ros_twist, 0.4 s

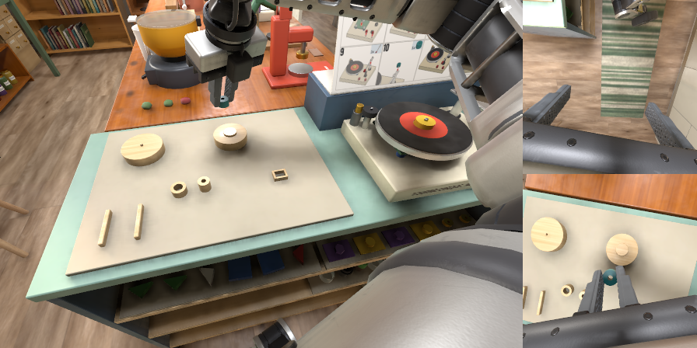R 486 -193 156, 36 3 -93, 9 -100 0, 19. L 291 352 209, 0 0 -100, -87 50 0, 110. Base. Head -32 48. Camera 107 -42 386, 57 -35 -74, -53 -85 0

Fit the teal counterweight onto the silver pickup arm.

right_twist: {linear: {x: -0.101, y: -0.256, z: 0.013}, angular: {x: 0.00, y: 0.00, z: -0.75}}
right_gripper: {position: 0.000}
left_twist: {linear: {x: 0.000, y: 0.000, z: 0.000}, angular: {x: 0.00, y: 0.00, z: 0.00}}
left_gripper: {position: 0.110}
cmd_vel: {linear: {x: 0.000, y: 0.000}, angular: {z: 0.000}}
head: {pan: 0.00, tilt: 0.00}
